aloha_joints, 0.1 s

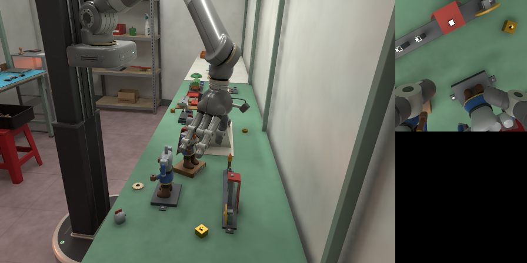R joints 18 57 -23 81 6 53 56, 581 -373 1024, -5 -8 -100, -43 -90 9, 56, tips 0 -43 169, 30 124 157, 0 37 164, -30 121 160. Torso joints 976. Camera 639 -1185 1425, -12 91 -41, 99 14 3
[0.315, 0.996, -0.409, 1.422, 0.107, 0.928, 0.978, 0.37, 0.000, -0.043, 0.169, 0.030, 0.124, 0.157, 0.000, 0.037, 0.164, -0.030, 0.121, 0.160, 0.976]

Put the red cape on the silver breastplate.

[0.286, 1.078, -0.479, 1.302, 0.158, 1.031, 1.203, 0.25, 0.000, -0.034, 0.171, 0.030, 0.118, 0.162, 0.000, 0.021, 0.159, -0.030, 0.121, 0.159, 0.976]
